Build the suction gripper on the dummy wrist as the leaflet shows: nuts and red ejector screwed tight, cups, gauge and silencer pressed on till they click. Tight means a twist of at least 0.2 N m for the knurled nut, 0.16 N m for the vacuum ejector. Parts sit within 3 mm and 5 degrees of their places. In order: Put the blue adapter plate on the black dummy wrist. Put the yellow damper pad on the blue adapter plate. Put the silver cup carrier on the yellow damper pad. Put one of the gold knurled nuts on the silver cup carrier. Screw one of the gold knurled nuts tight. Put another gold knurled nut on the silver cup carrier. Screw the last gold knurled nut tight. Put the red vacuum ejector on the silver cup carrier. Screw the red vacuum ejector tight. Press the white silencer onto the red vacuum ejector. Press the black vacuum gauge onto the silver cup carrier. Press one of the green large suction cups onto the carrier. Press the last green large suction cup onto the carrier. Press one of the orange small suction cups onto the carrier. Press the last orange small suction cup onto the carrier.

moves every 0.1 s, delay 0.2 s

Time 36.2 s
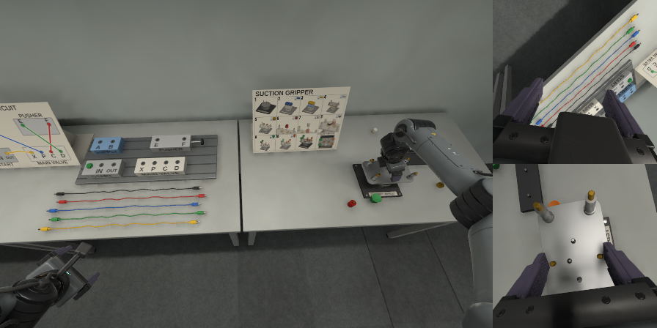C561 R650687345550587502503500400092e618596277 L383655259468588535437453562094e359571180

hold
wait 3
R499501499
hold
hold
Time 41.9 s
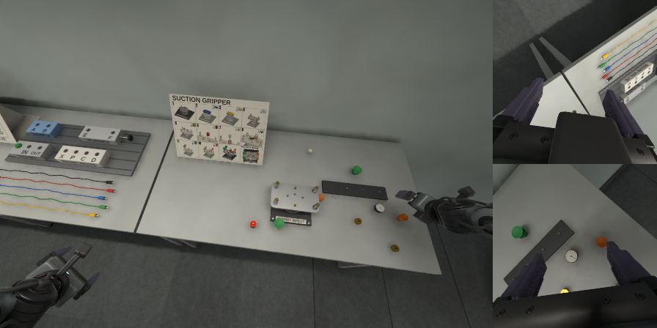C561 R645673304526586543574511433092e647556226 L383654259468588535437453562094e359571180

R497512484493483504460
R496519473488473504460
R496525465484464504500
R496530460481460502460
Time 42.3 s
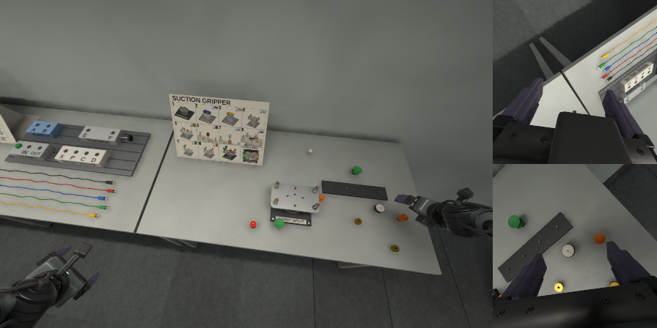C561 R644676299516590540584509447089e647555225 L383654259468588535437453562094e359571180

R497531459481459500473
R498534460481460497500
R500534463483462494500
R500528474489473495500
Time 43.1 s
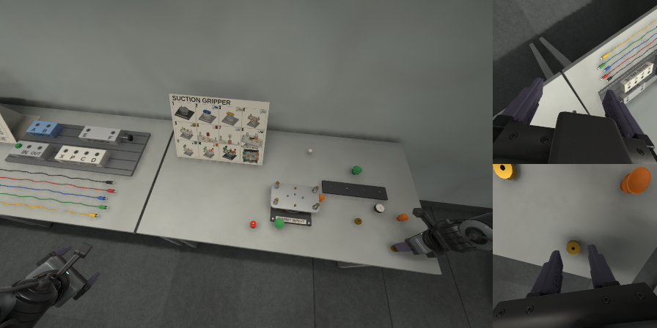C561 R642701272500600500593500536040e647566235 L383654259468588535437453562094e359571180

hold
hold
hold
hold
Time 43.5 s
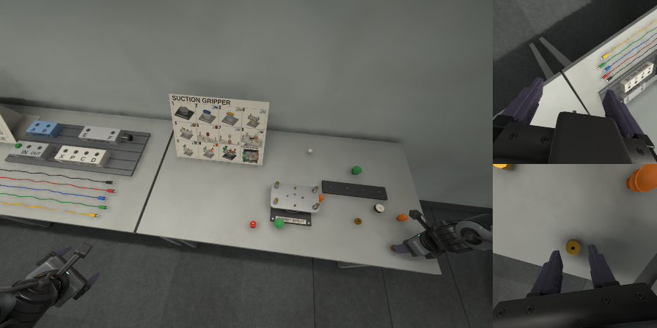C561 R642702271500600500593500538040e646566235 L383654259468588535437453562094e359571180

hold
R499499501
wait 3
R499508499
R499516498
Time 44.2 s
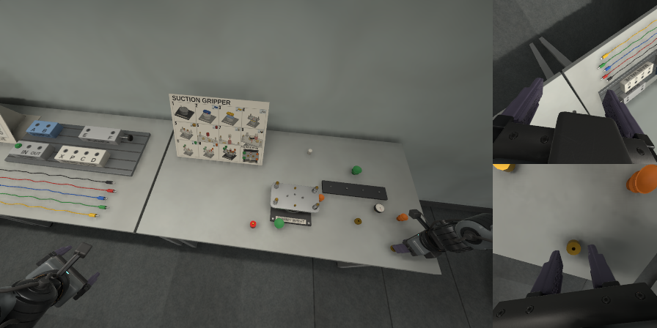C561 R642701272500600500593500537040e646566235 L383654259468588535437453562094e359571180

R499519498
R500518499
R500514500
R500510500
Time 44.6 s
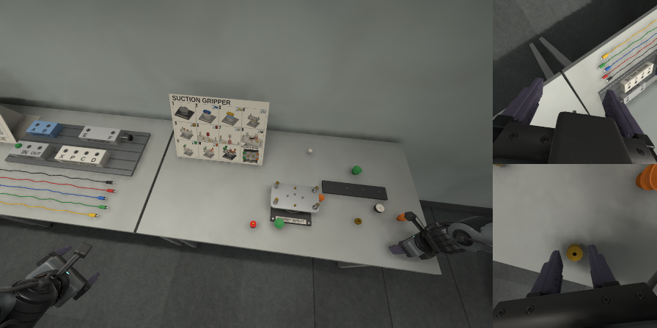C561 R642709271500600500593500537040e646572237 L383654259468588535437453562094e359571180

R500505500
hold
R500500500
R500500500500500500460
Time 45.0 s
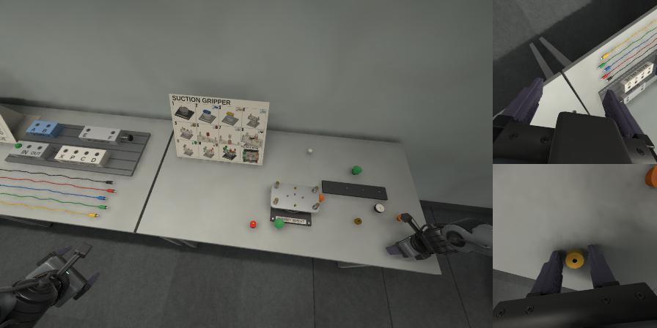C561 R642712271500600500593500537040e646574238 L383654259468588535437453562094e359571180

hold
hold
hold
hold
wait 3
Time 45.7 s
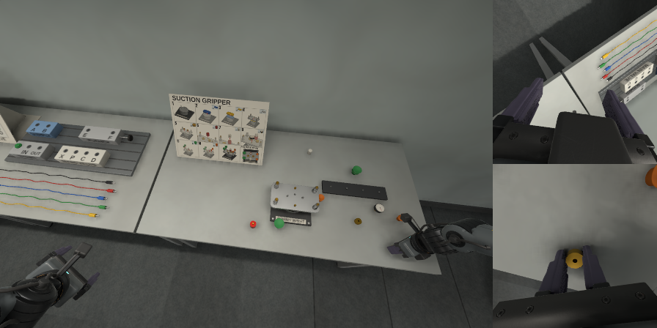C561 R642712271500600500593500537025e646574238 L383654259468588535437453562094e359571180

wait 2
R500490500
R498480501
R488474506500496500500
R474472512500491500500
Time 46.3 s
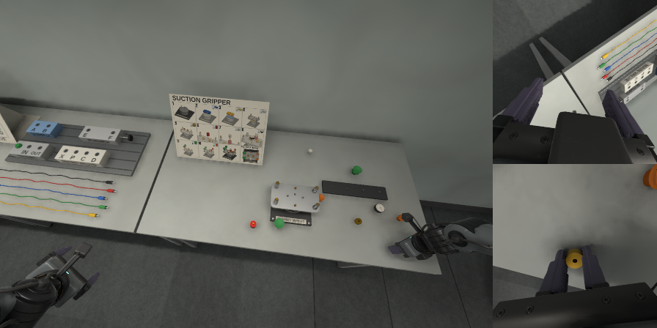C561 R641707271500600500593500538025e646571237 L383654259468588535437453562094e359571180

R462473517499487500500
R455475520499485500500
R452476521500484500500
R452477522500484500500
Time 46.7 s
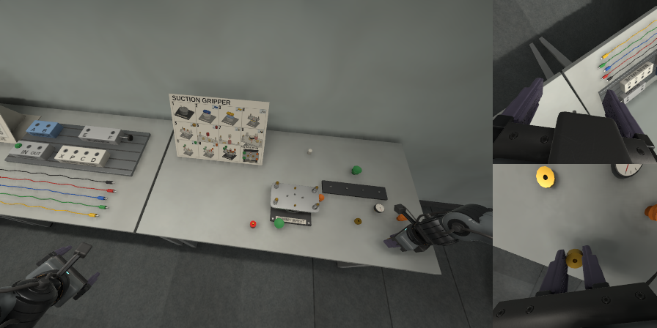C561 R626696278500600500584500554025e646567236 L383654259468588535437453562094e359571180

R451478522500484500500
R450479522500483500500
R450480522500483500500
R451480522499483500500
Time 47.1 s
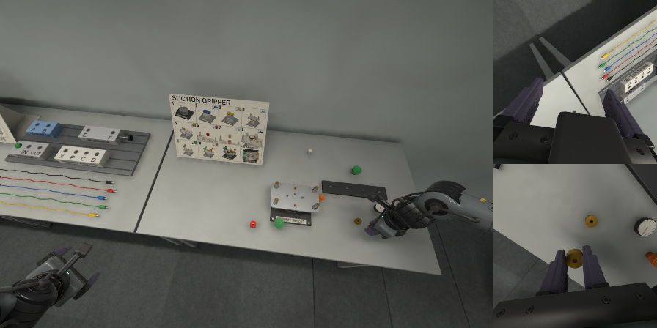C561 R608687287500600500571500571025e645571240 L383654259468588535437453562094e359571180

R451481522499484500500e482527533
R450482522500484500500e478523537
R449482523500483500500e474516541
R449484522500483500500e469507545
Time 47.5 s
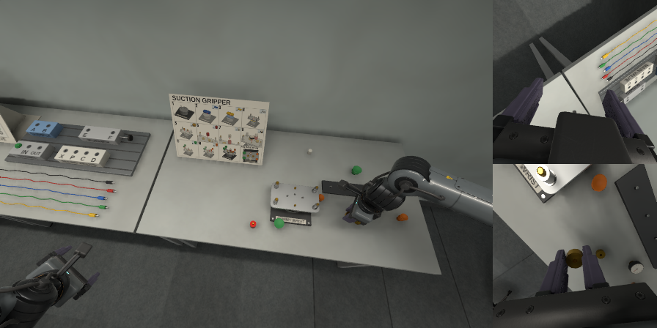C561 R586678297500600500551500586025e640583251 L383654259468588535437453562094e359571181

R449487523500483500500e465497547
R448490523500482500500e462488547
R448495523500482500500e458484545
R449502523500483500500e453482542
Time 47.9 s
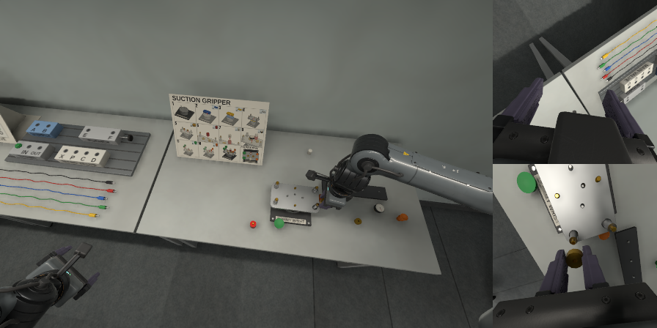C561 R561671308500600500523500597025e623585276 L383655259468588535437453562094e359571181

R454515520500485500500e453486535
R463526517500488500500e457496526
R478527509500492501500e474505513
R492522503
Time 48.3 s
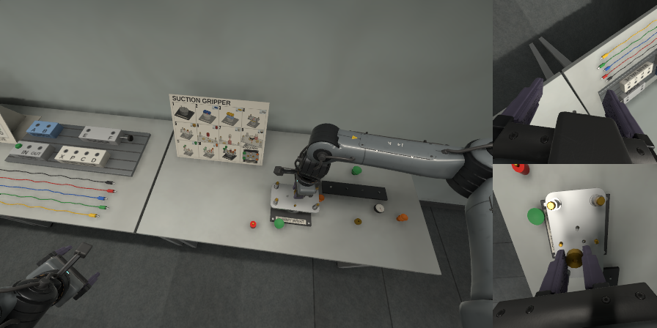C561 R543676317501600500502500600025e607580289 L383655259468588535437453562094e359571181

R499514500
R500507500
hold
hold
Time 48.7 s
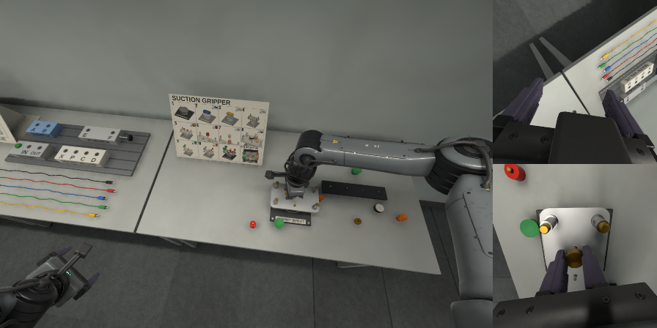C561 R539684319500600500497500600025e599583293 L383655259468588535437453562094e359571181

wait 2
R500500500
R500501500
R500504500
R500505500
R500504500
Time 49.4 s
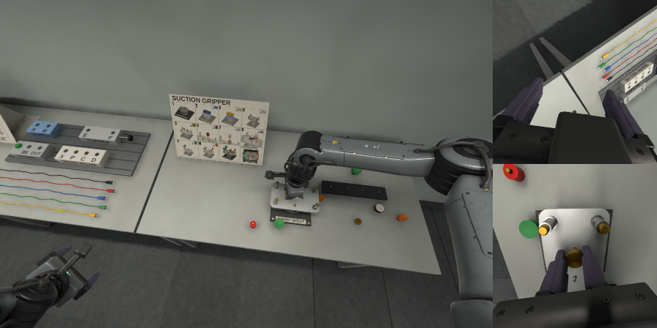C561 R539684319500600500497500600025e599583293 L383655259468588535437453562094e359571180

R500502500
R500502500
R500503500
R500503500
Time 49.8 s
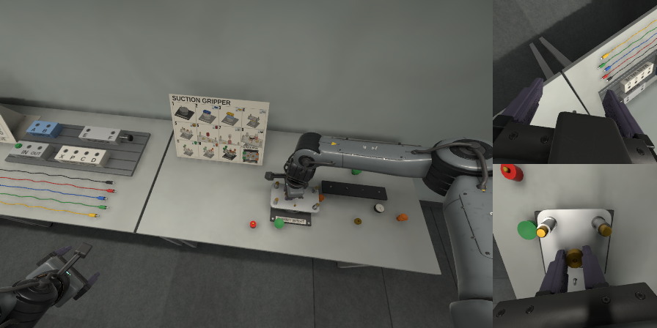C561 R538686319500600500497500600025e599584293 L383655259468588535437453562094e359571180

R500504500
hold
hold
hold
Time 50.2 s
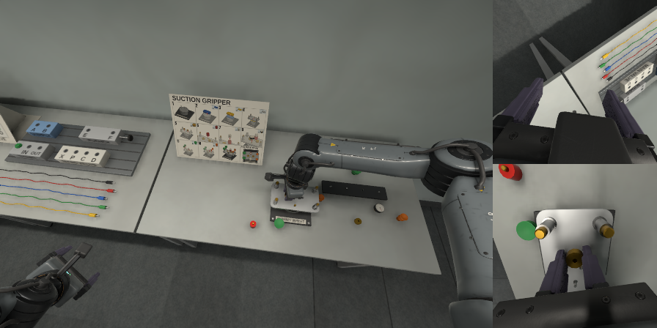C561 R539687318500600500497500600025e599584293 L383655259468588535437453562094e359571180

R500501500
R500503500500503500500
R500502501500523500500
R500501501500544500500
R500501501500553500500
R500501501500555500500
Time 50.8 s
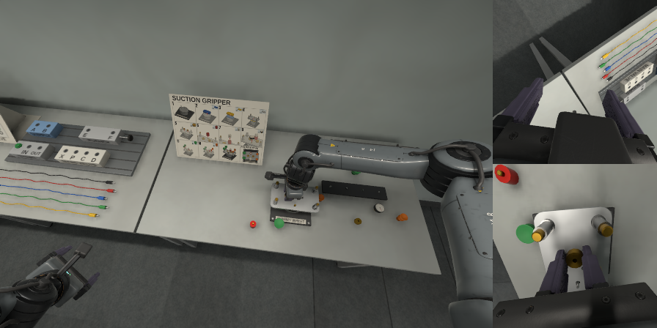C561 R539688318500600500521500598025e599587292 L383655259468588535437453562094e359571180

R500501501500555500500
R500501501500555500500e500507498
R500501501500556500500
R500501501500556500500
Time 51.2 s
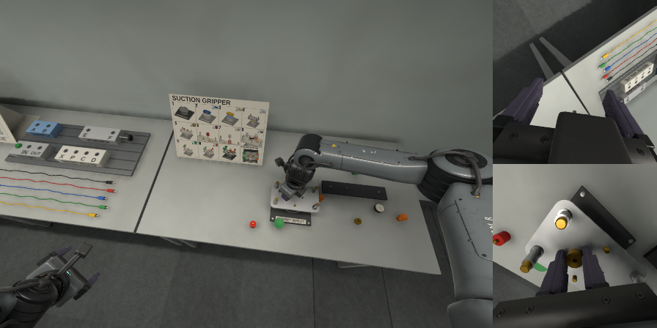C561 R539688318500600500580500561025e600590291 L383655259468588535437453562094e359571180

R500501501500555500500e500504499
R500501501500555500500e499499501
R500501501500555500500
R500501501500555500500e498500501
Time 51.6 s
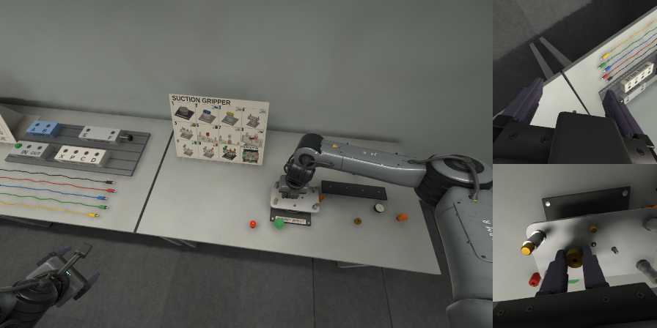C561 R539688318500600500596500472025e600592290 L383655259468588535437453562094e359571180

R500501501500555500500
R499501501500555500500e500504499
R499501501500556500500e499499501
R499501501500556500500
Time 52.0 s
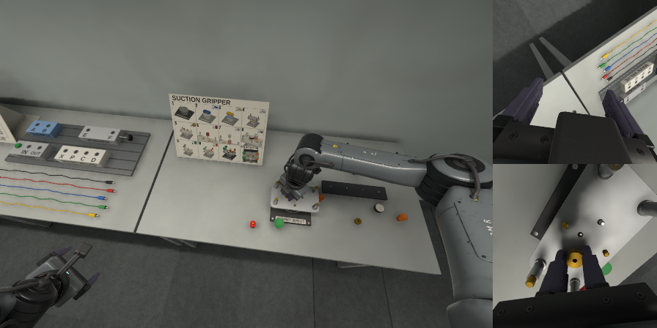C561 R539688318500600500544500410025e601593290 L383655259468588535437453562094e359572180

R499501501500555500500e499501500
R499501501500555500500e499498501
R499501501500556500500
R499501501500556500500e500500500
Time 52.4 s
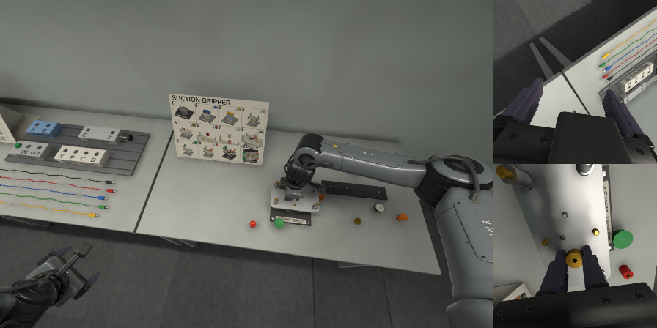C561 R539688318500600500474500404025e600593290 L383654259468588535437453562094e359571180

R499501501500555500500e500497501
R499501501500555500500
R499501501501555500500
R499501501501552500510e501507497
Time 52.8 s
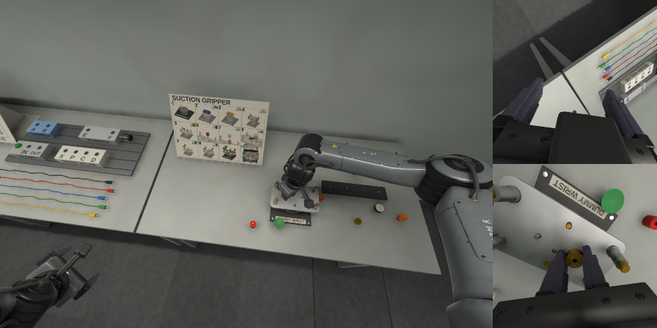C561 R539688318500600500411500454025e600592290 L383655259468588535437453562094e359571180

R499501501500532500508
R499501501500512500500
hold
hold
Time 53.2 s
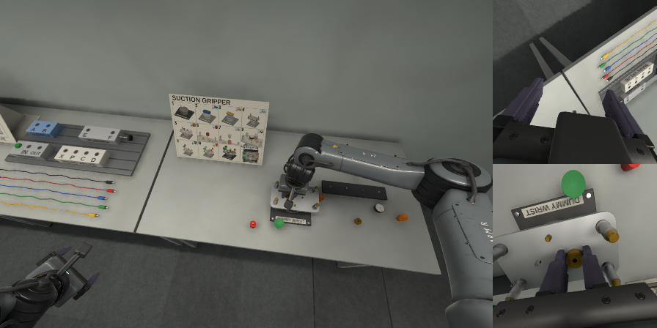C561 R539688318500600500403500522035e600595289 L383654259468588535437453562094e359571180

hold
hold
hold
R501500500500476500500
R501500500500453500500
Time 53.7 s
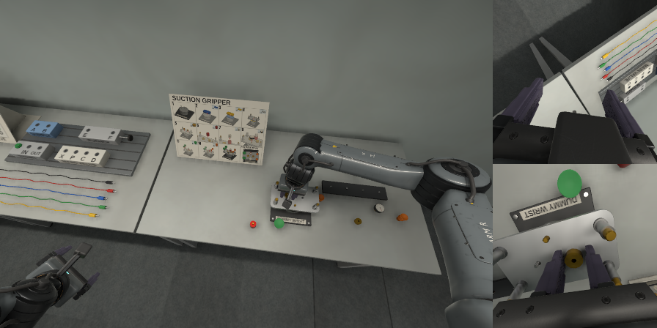C561 R538688318500600500403500523033e600595289 L383654259468588535437453562094e359571180

R500500500500445500500e499490504
R500500500500445500500
R500500501500444500500
R500500500500444500500
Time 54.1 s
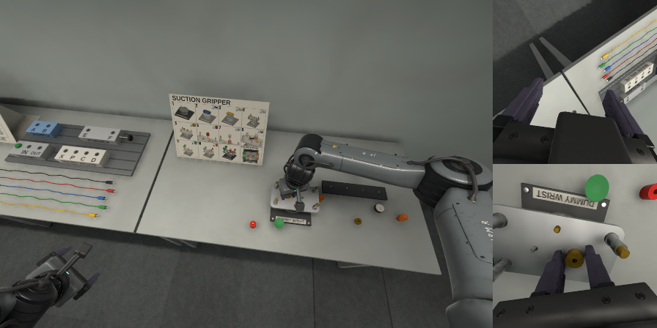C561 R539688318500600500409500458033e600592291 L383654259468588535437453562094e359571180

R500499501500445500500e498489504
R500500500500445500500
R500500501500444500500
R500500499500444500500e497489504
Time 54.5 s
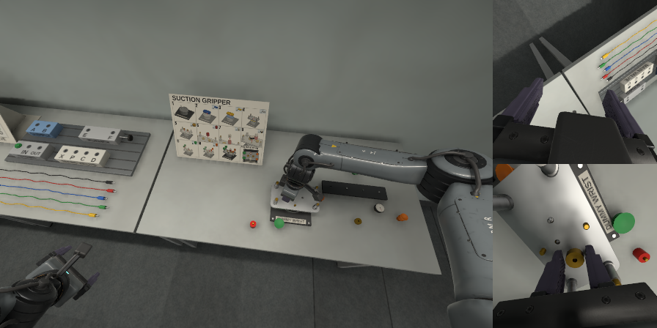C561 R539688319500600500471500404033e599588292 L383654259468588535437453562094e359571180

R500500500500444500500
R500500501500444500500
R500500500500445500500
R500500500500445500500e495488504
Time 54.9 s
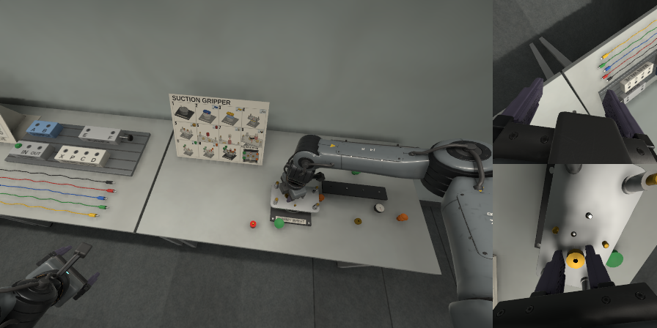C561 R539688319500600500553500415033e598584294 L383654259468588535437453562094e359571180

R500499500500445500500
R499499500500444500500
R500500500500444500500
R500500500500445500500e494488504
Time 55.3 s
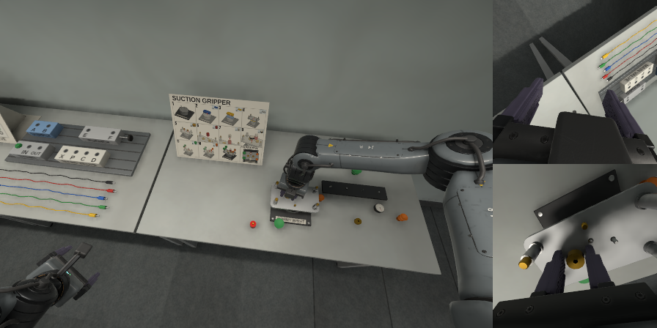C561 R539688319500600500598500483033e596579295 L383655259468588535437453562094e359571180

R500500500500445500500
R500500500500445500500
R500500500500445500500e498496501
R500500500500444500500
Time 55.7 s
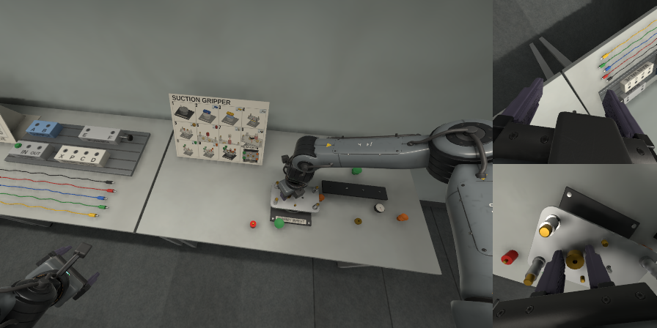C561 R539688319500600500584500554033e594575297 L383654259468588535437453562094e359571180

R500500499500444500500e500500500
R500500500500444500500e502501499
R500501500500445500500e502502499
R500500500500449500467
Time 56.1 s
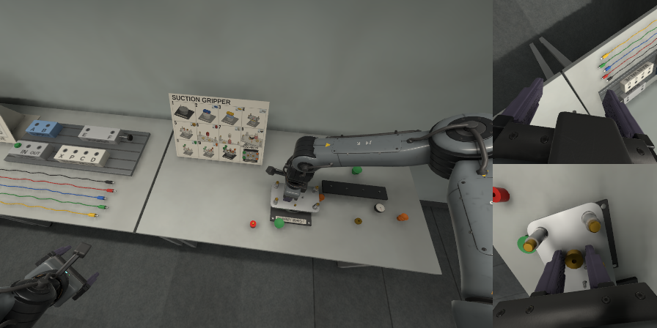C561 R538688318500600500505500600033e593573297 L383654259468588535437453562094e359571180

R500500500500468500500
hold
R500500500500498500500
R500499501500500500500
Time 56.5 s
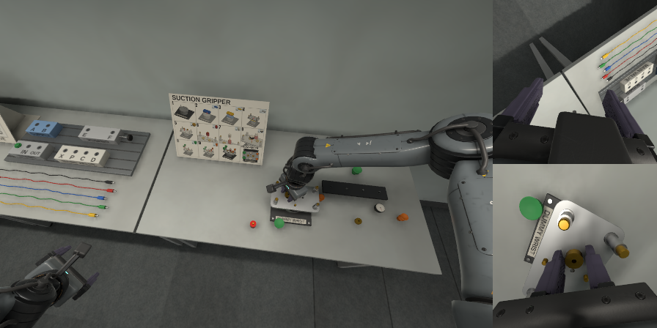C561 R539688318500600500448500585032e593572297 L383654259468588535437453562094e359571180

hold
hold
hold
hold
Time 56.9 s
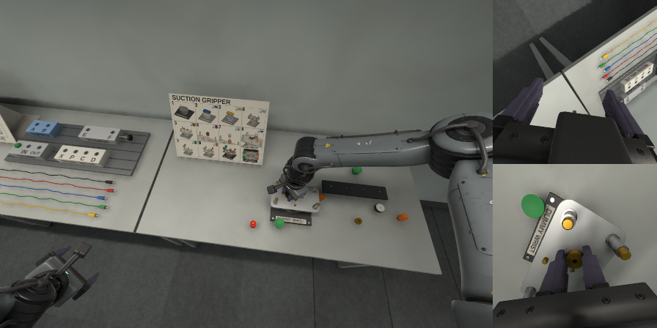C561 R539688318500600500447500585025e593572297 L383654259468588535437453562094e359571180

R499499501500523500500
R499499501500546500500
R499499501500554500500
R499499501500555500500
R499499501500555500500
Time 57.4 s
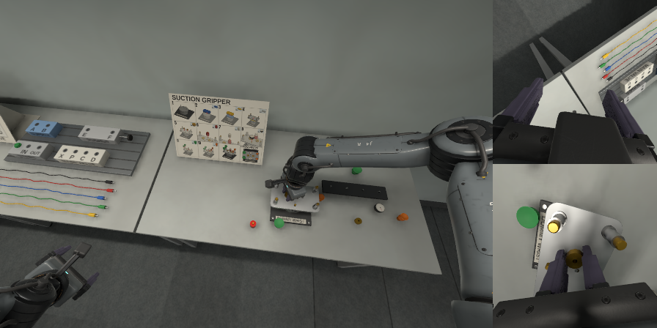C561 R539688318500600500479500598025e594575297 L383654259468588535437453562094e359571180

R499499501501554500500e504509497
R499500501501554500500
R499500501500555500500
R499500501500555500500
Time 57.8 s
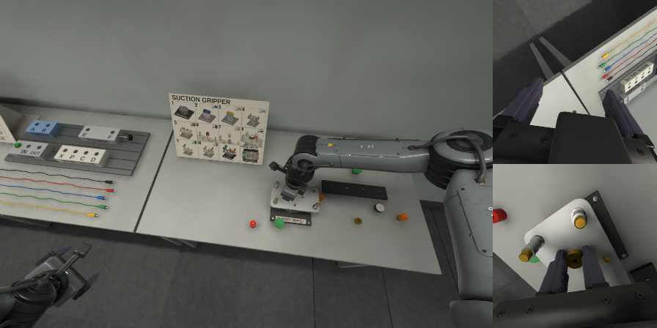C561 R539688318500600500558500582025e596580295 L383654259468588535437453562094e359571180

R500500501500554500500
R500500501501554500500e503507497
R499500501501555500500
R499500501500555500500
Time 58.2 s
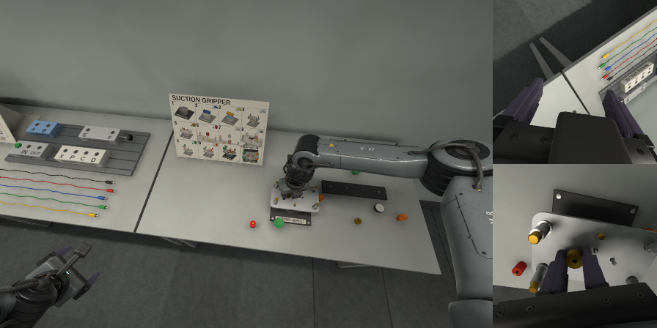C561 R539688318500600499600500502025e599586293 L383654259468588535437453562094e359571180

R499500501500554500500
R499500501500554500500
R499500501500555500500e502507497
R500500501500555500500
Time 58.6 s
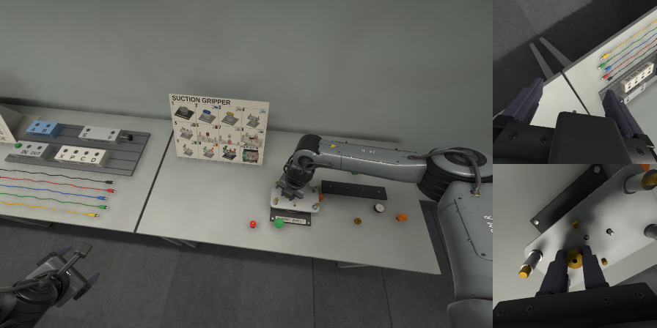C561 R539689318500600500569500428025e600590291 L383655259468588535437453562094e359571181

R499500501500554500500
R499500501500554500500e501505498
R499500501500555500500e500498501
R499500501500555500500
